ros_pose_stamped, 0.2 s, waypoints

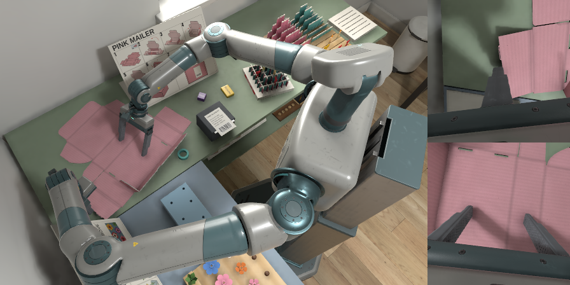R 680 82 18, 7 42 -91, 99 -17 0, 109. L 679 381 35, 0 1 -100, -17 -99 -1, 0. Base. Camera 162 520 1185, 17 -44 -88, -91 -41 3
right_pose: {position: {x: 0.6802, y: 0.0822, z: 0.0185}, orientation: {x: -0.747, y: -0.628, z: -0.166, w: 0.139}}
right_gripper: {position: 0.1090}
left_pose: {position: {x: 0.6791, y: 0.3812, z: 0.0349}, orientation: {x: -0.996, y: 0.083, z: -0.001, w: 0.007}}
left_gripper: {position: 0.0000}
base: {forward: 0.0000, left: 0.0000, turn_left: 0.000}

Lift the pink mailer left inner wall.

right_pose: {position: {x: 0.6802, y: 0.0827, z: 0.0045}, orientation: {x: -0.748, y: -0.628, z: -0.165, w: 0.138}}
right_gripper: {position: 0.1091}
left_pose: {position: {x: 0.6755, y: 0.3583, z: 0.0571}, orientation: {x: -0.996, y: 0.085, z: 0.001, w: -0.003}}
